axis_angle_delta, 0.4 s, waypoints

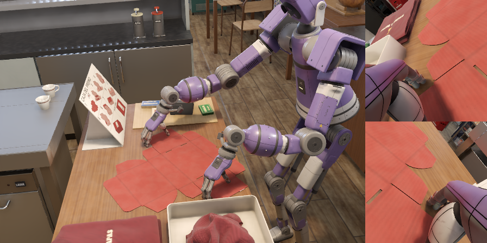R 661 -192 838, -6 -11 -99, 96 27 -9, 96, tips 15 -12 123, 21 106 124, 4 106 125, -13 107 122. L 537 224 838, -11 6 -99, -95 -30 9, 96, tips 15 12 123, 21 -106 124, 4 -106 125, -13 -107 122. Base. Camera 934 1181 1764, -24 -82 -52, -95 31 -6

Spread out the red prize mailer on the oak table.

right position: -0.9 0.7 -0.1; rotation: -0.49 0.78 0.40 1.1; thumb: 0.0 0.0 0.0; index: 0.0 0.0 0.0; middle: 0.1 0.2 0.1; ring: 0.0 0.0 0.0
left position: -0.5 -1.0 -0.1; rotation: -0.30 0.95 -0.04 1.0; middle: 0.1 -0.2 0.1
